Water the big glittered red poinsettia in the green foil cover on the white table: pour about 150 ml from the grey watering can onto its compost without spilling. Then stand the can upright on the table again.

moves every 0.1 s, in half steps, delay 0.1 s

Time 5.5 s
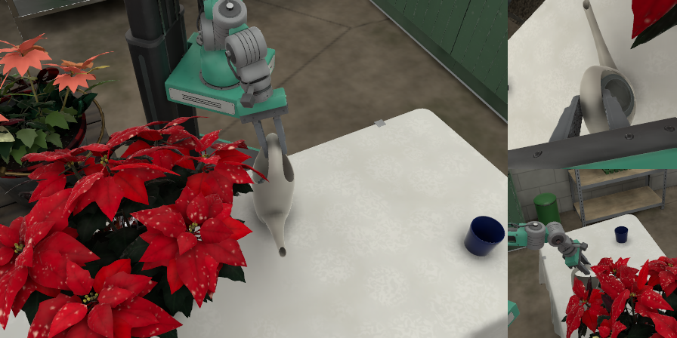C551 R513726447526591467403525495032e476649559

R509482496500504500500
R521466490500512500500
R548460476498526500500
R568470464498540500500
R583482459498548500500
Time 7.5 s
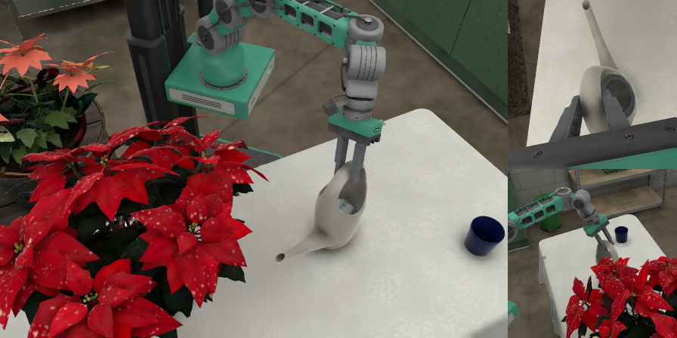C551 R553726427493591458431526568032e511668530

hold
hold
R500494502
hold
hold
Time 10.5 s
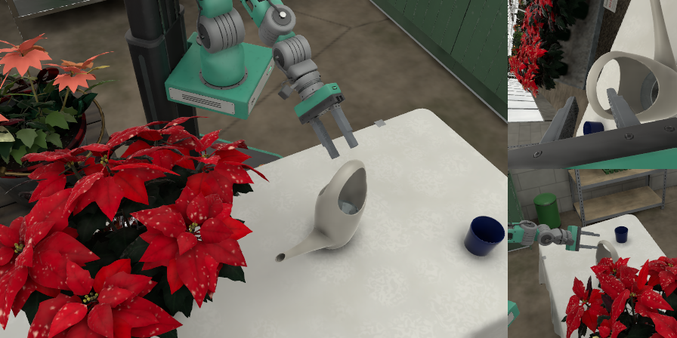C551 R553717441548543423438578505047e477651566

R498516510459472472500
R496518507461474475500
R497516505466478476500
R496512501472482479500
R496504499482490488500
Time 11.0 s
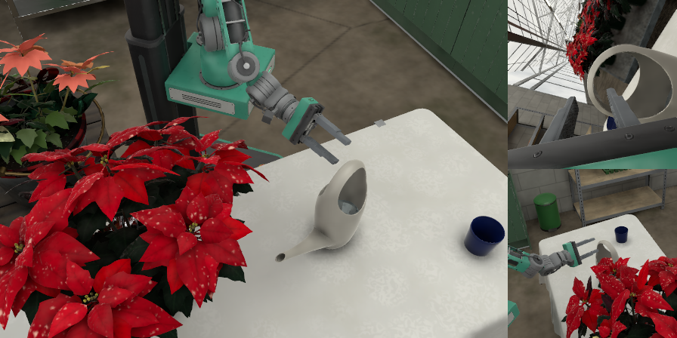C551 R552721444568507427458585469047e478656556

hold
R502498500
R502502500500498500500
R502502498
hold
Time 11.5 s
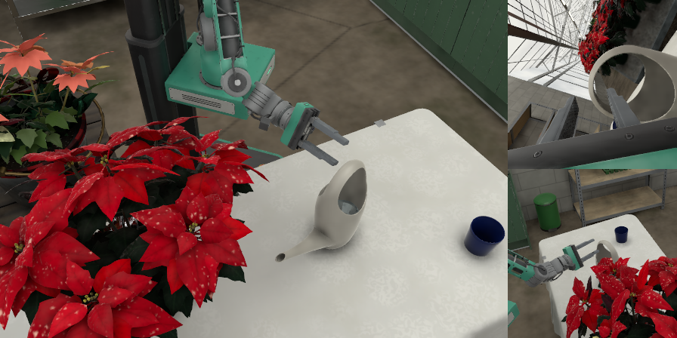C551 R551722443571500429463585463047e478660549

R508500492
R524500477
R539500462
R552500450500498500500
R550500450
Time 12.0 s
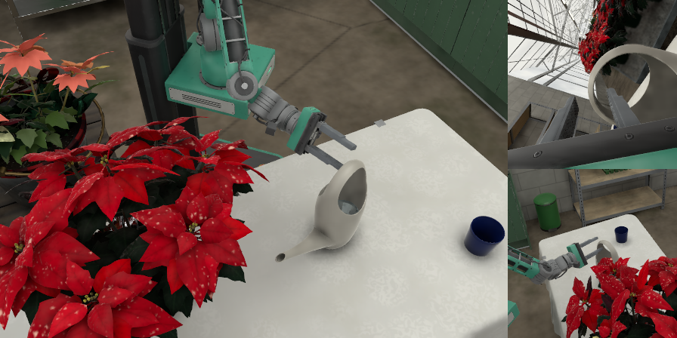C551 R557722438571500430463585462047e480661546

R545500457
R531502470
R516498485
R503500495
hold
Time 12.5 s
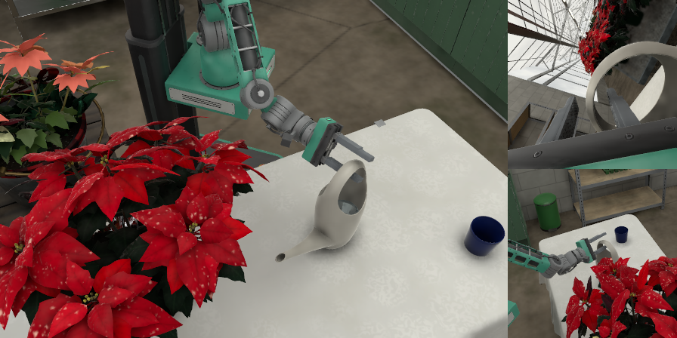C551 R565722430572500430463585462047e484664539

R500500500500500500460
R500500500500500500460
R500500500500500500460
hold
R500500500500500500460
hold
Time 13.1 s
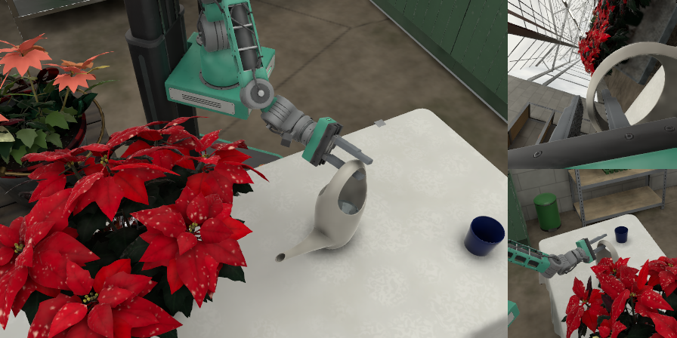C551 R565722430572500430463585462027e484664539

R500500500
hold
hold
hold
hold
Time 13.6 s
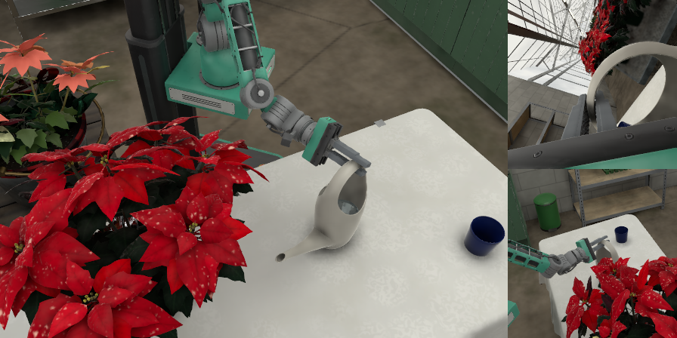C551 R565722431572500430463585462012e484664539

hold
R500482498
R503464495500502500500
R510448484500508500500
R517440471498516500500
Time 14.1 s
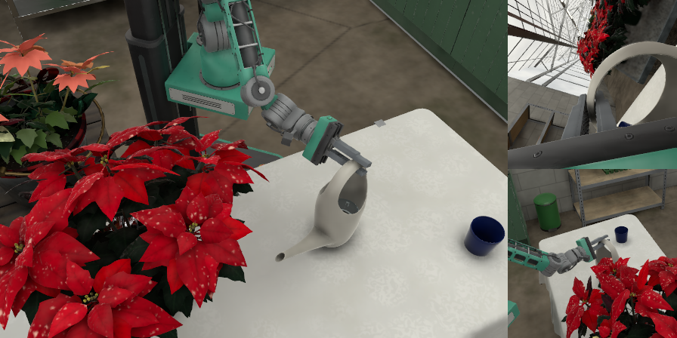C551 R565719430571501430463586464012e484663540

R525448454500524498500
R525450444501528496500
R525448436501532494500
R522450429501536494500
R519450424502538492500
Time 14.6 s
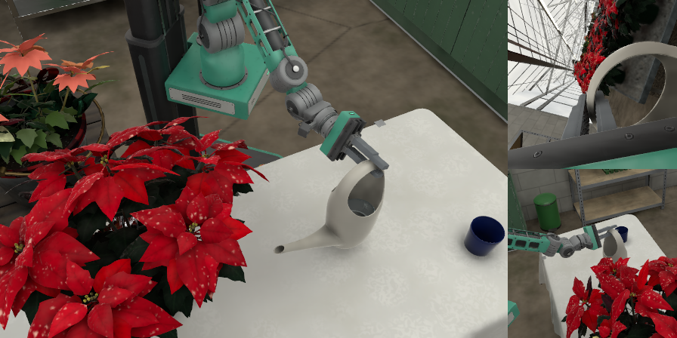C551 R570709417555501417459587474012e490660543

R513450423502538492500
R505452423502538492500
R501454424499538494500
R497458432499534494500
R495464439499530494500
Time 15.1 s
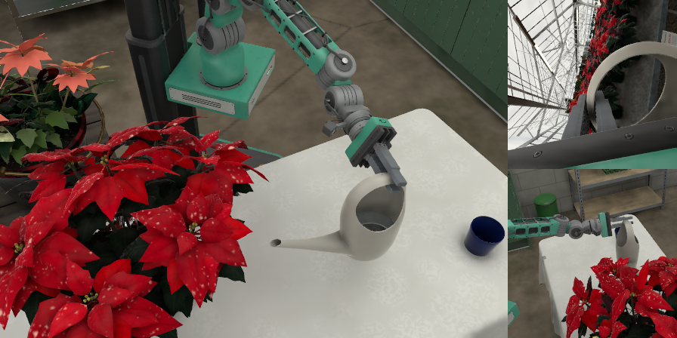C551 R573699399527500404457590488012e504666536

R492468453499524494500
R493476468499518496500
R495484485
R497488495
hold
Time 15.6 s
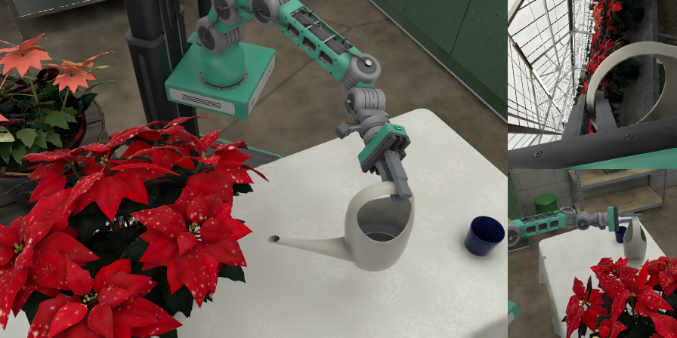C551 R572695390512500401459591495012e513674530

hold
hold
hold
hold
R500494502
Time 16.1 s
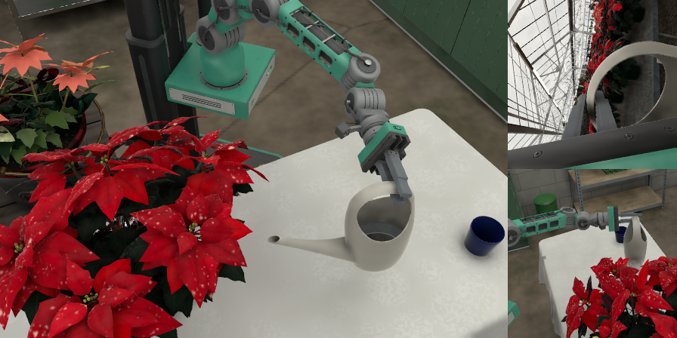C551 R572694390513500401459591495012e513674530

hold
hold
hold
R481492502
R461490499500500498500
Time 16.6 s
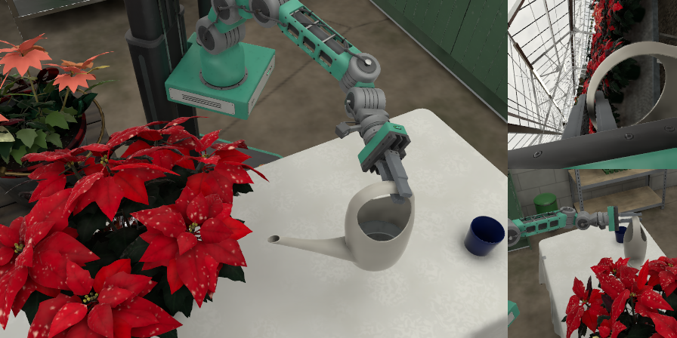C551 R572694390513500401459591495012e513674530

R439488498
R429486496500502498500
R423486497
R419484496501500496500
R417484496499500496500
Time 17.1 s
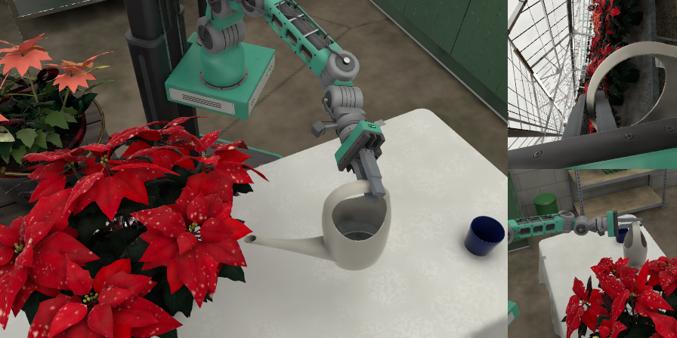C551 R556692389512500401461592495012e505668532

R417486496
R423486497500502498500
R427484498
R435486498501500496500
R437486496
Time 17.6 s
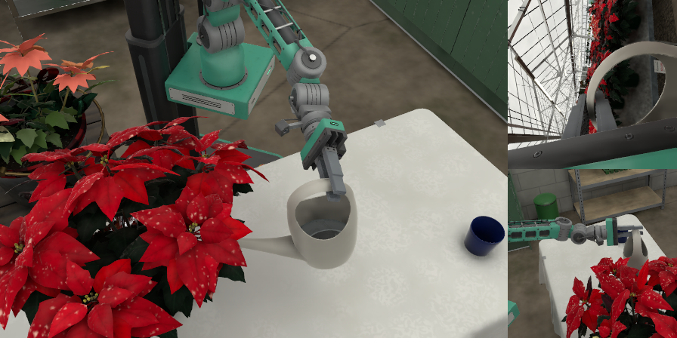C551 R537690388512501401464593496012e495662536

R439488496
R441486497500502498500
R443486497
R448486496499500496500
R455488498498500498500
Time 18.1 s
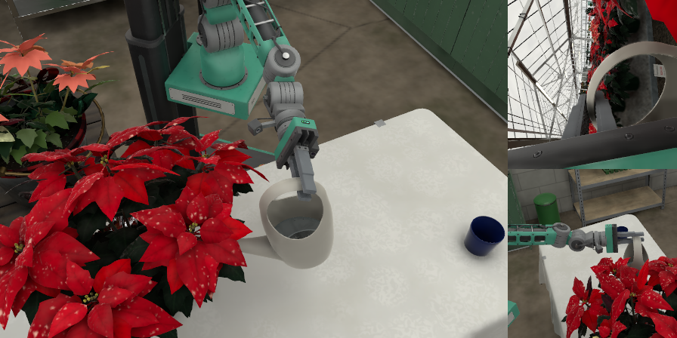C551 R523688387512500401466594496012e488659539

R466488498
R480492499500502498500
hold
hold
hold
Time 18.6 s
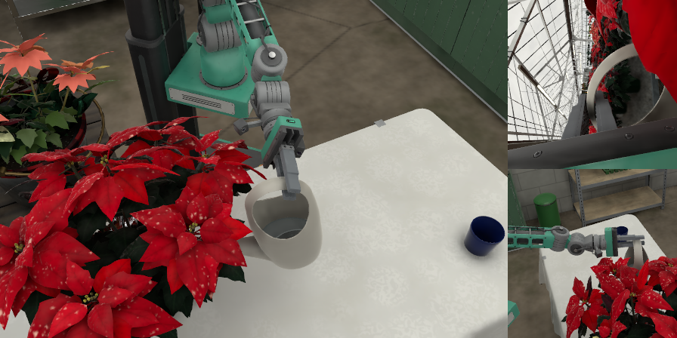C551 R517686387511500401468595496012e485658540

hold
R500496502500498498500
hold
R500496502
hold
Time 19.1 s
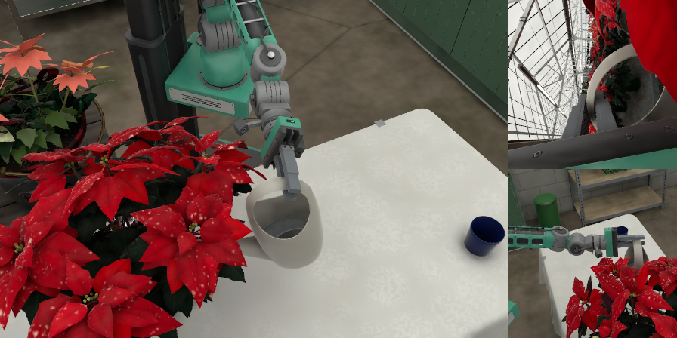C551 R517686387512500401468595496012e485658540

hold
R488484499500500498500
R474474498501500496500
R464464498499500496500
R463466500499500496500
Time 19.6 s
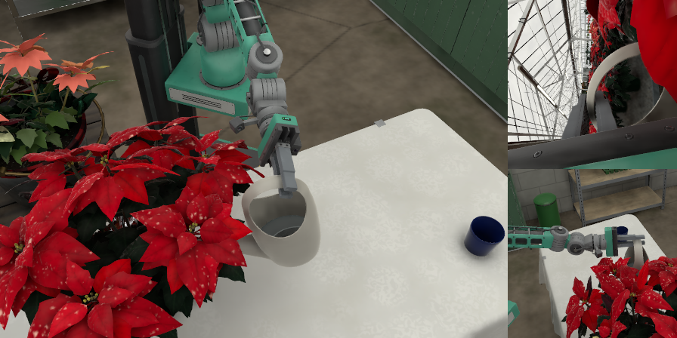C551 R514684387512501401470595497012e484658540

R466468498499502496500
R466468498
R464466498499500496500
R462468497499500496500
R460468497
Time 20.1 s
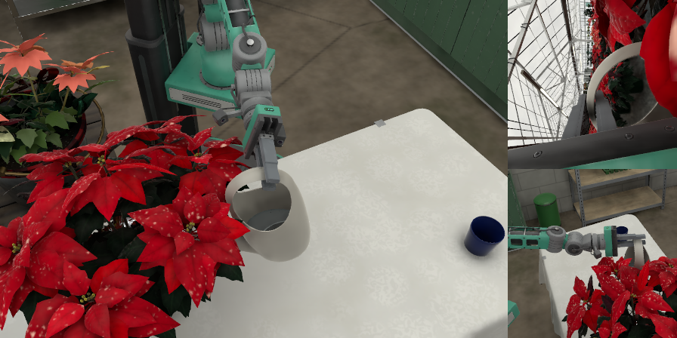C551 R506677386512500401473596497012e481656543

R459470499
R459470499498502498500
R459470499
R460472497501500496500
R458474497500500498500
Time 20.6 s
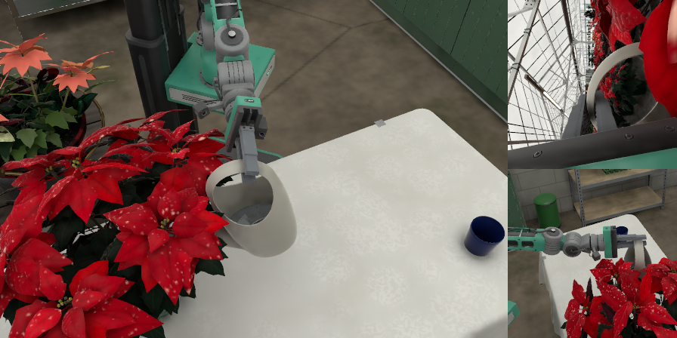C551 R497671385512500401474597497012e478655544

R455476498
R457478499498502498500
R462480497
R466478498499500494500
R470472497501500488500
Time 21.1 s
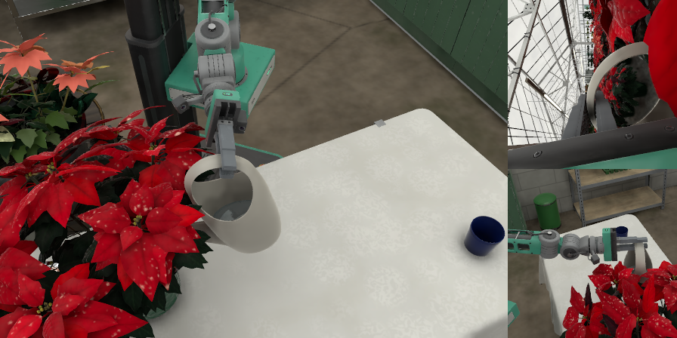C551 R487666385512500401476597498012e475654545

R472468498501500480500
R472462498502500474500
R472464498502500474500
R480474498502500482500
R488486499
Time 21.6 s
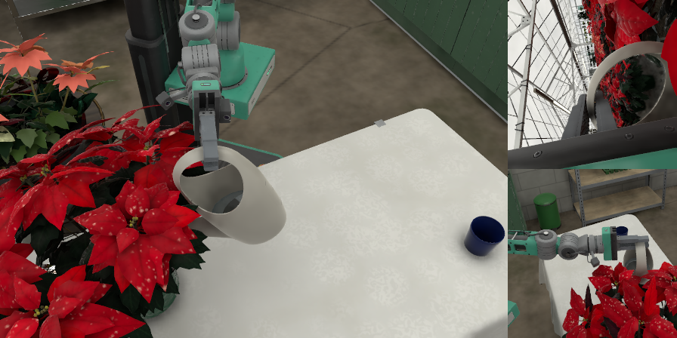C551 R480659384512501401494600500012e473654544

hold
R498496500
hold
R498494502501500496500
hold
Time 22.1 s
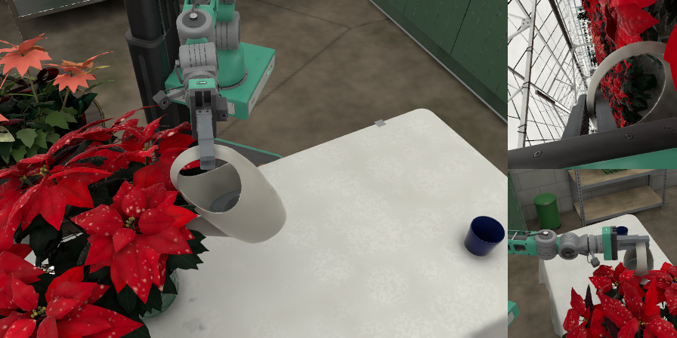C551 R480659383512500401494600499012e473654544

R498494502
hold
R498494502499500496500
hold
hold
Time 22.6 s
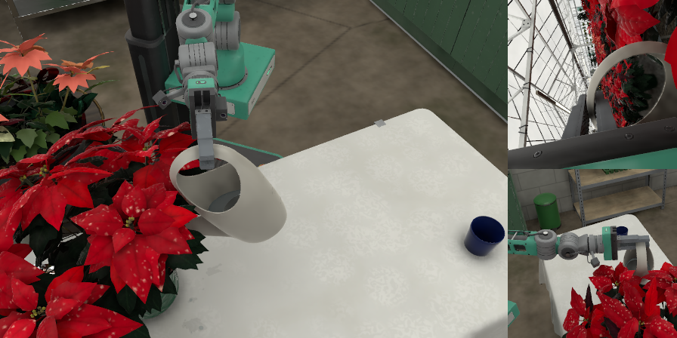C551 R480658383512500401496600499012e473654544

hold
R498494502501500496500
hold
hold
R498496500
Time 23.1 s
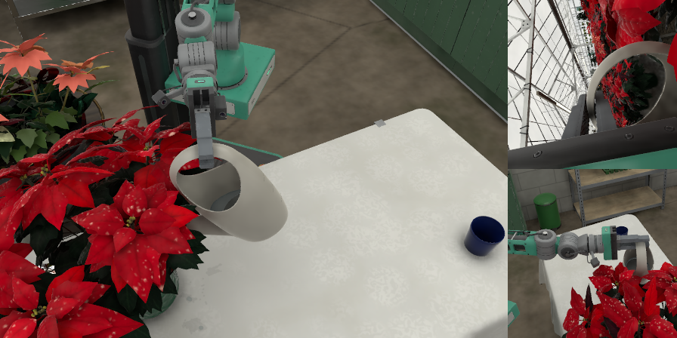C551 R479658383512500401497600500012e473654544

R498496500
R498496502501500496500
R498496502
R498494502
hold
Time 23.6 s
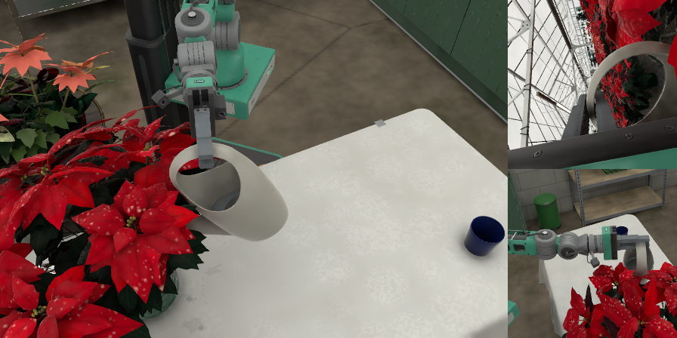C551 R479658383512500401497600500012e473654544

R498494502
R498496502499500496500
hold
R500498502500500498500
R511510505500500510500
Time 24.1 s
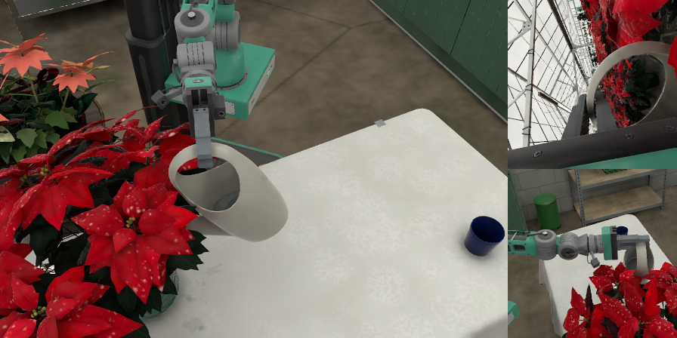C551 R479657383512500401498600500012e473654544

R525524506497500522500
R536538506495500530500
R538538506498500528500
R537528508498498516500
R539520507501498506500
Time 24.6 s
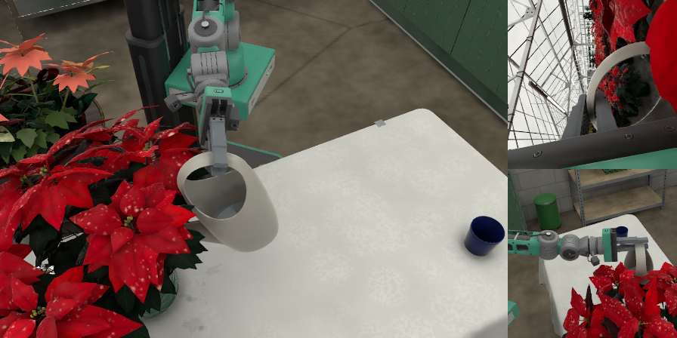C551 R485665384511500401478597497012e475654544

R544516506502498502500
R546518504502500502500
R544518504500500502500
R540518505
R536516504500498502500
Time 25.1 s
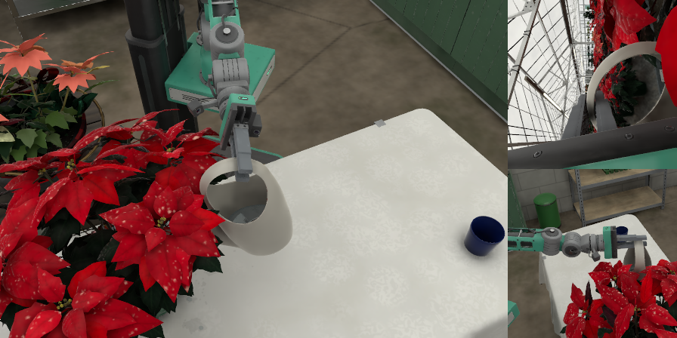C551 R496670385511500401475597497012e477655544

R532516503
R530516503500500502500
R532516505500500502500
R530518505
R530518505502498502500
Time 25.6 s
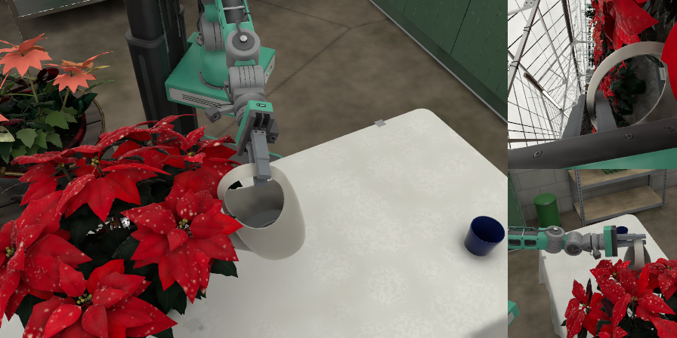C551 R504675386511499401473596496012e480655543

R530518503
R532520503500500502500
R532520503500500502500
R530520505
R530518505502500502500
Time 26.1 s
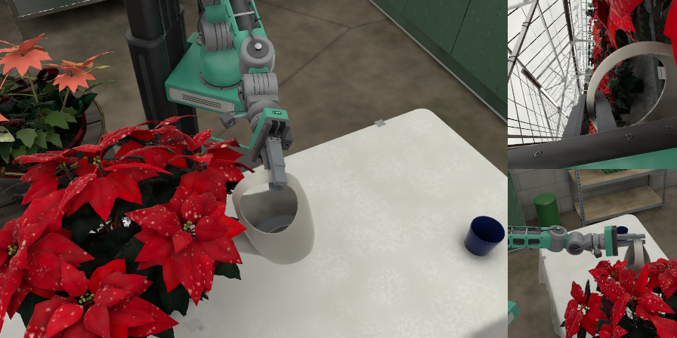C551 R511680386512500401471595496012e482657542

R530518505
R528520502500500502500
R524518503500500502500
R514510503
hold
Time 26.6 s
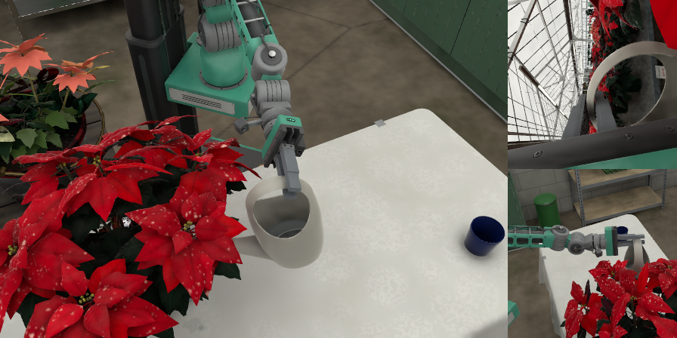C551 R518686387511500401468595496012e485658540

R502496502
hold
hold
hold
hold
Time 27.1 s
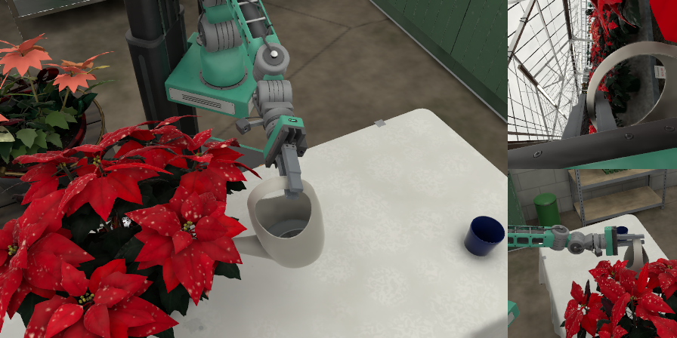C551 R518686387512500401468595496012e485658540

hold
hold
hold
hold
R485488503500498498500
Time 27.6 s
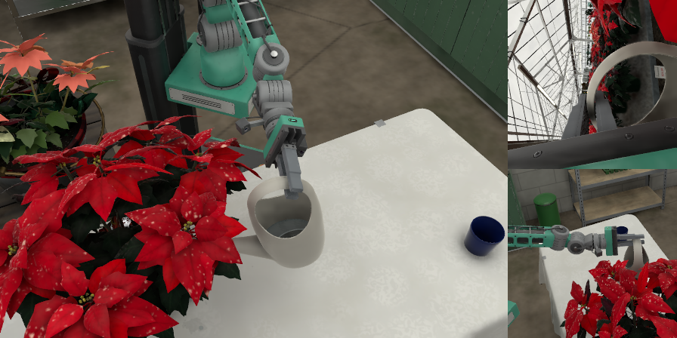C551 R518686387512500401468595496012e485658540

R472480504
R460474505499496496500
R460476505
R460476503499496496500
R463472502500498498500
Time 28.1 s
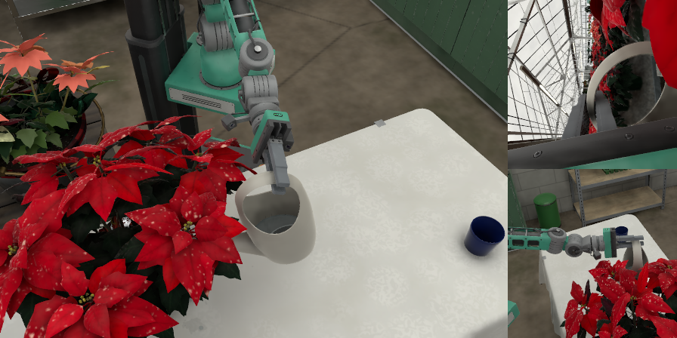C551 R511682388514500401470595496012e482657542

R463472502501498496500
R463472500499500496500
R461472499499500496500
R462472497499500496500
R460470497501500496500
